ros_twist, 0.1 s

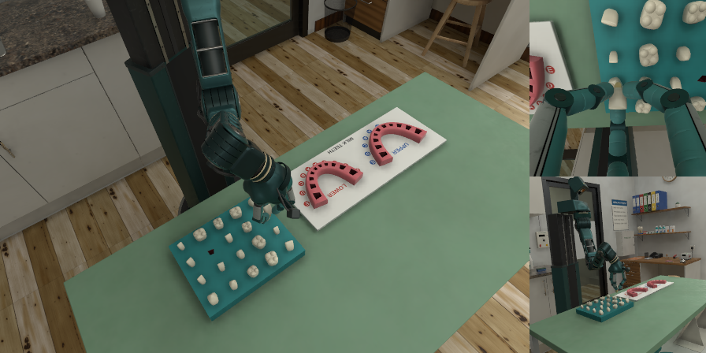R 434 -272 112, -7 3 -100, -81 -59 4, 13, tips 0 -14 152, 13 8 152, -13 8 152. Base. Camera 702 -605 776, -39 48 -78, 83 56 -7

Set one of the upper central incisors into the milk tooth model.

twist: {linear: {x: 0.101, y: 0.248, z: -0.001}, angular: {x: -0.02, y: 0.10, z: 0.22}}
gripper: {position: 0.000}
thumb: {thumb_x: 0.000, thumb_y: 0.000, thumb_z: 0.000}
index: {index_x: 0.000, index_y: 0.000, index_z: 0.000}
middle: {middle_x: 0.000, middle_y: 0.000, middle_z: 0.000}
cmd_vel: {linear: {x: 0.000, y: 0.000}, angular: {z: 0.00}}
